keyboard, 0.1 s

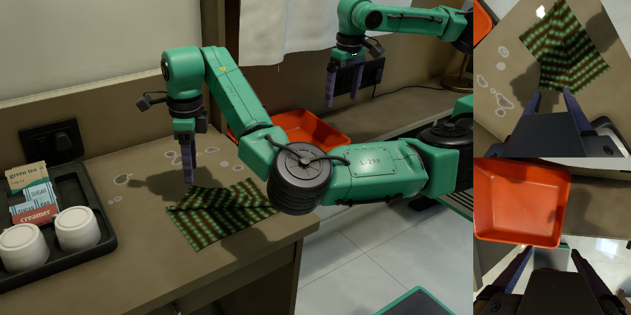R 277 464 974, 0 100 0, 85 0 52, 80. L -100 494 691, 0 100 -1, -4 -1 -100, 44. Camera 644, 0 56 83, 100 0 0

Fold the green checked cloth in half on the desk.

L> a1 f9 w5 e3 x15
